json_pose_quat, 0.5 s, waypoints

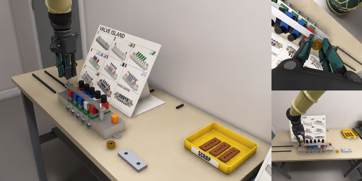R 579 -174 148, 0 -1 -100, -18 98 -1, 25. Camera 17 -1045 570, 66 60 -45, 67 -74 0
{"arm": {"position": [0.579, -0.174, 0.148], "rotation": [0.000, -0.090, 0.996, -0.003], "gripper": 0.025}}

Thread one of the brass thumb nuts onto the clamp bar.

{"arm": {"position": [0.580, -0.172, 0.142], "rotation": [0.001, -0.089, 0.996, -0.002], "gripper": 0.000}}
